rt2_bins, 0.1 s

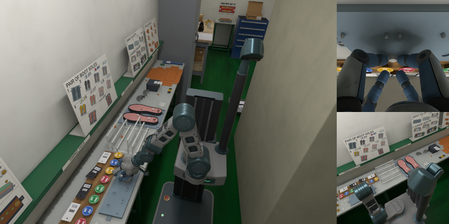R 256 -396 891, 1 -63 -78, 72 -54 45, 30, tips 0 -26 156, 25 0 156, 0 23 156, -23 0 156. Base. Camera 967 -11 1855, -81 -15 -56, -21 98 5

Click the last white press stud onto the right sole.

0 128 128 128 128 128 128 184 128 127 128 130 128 128 128 130 128 127 128 128 128 128 128
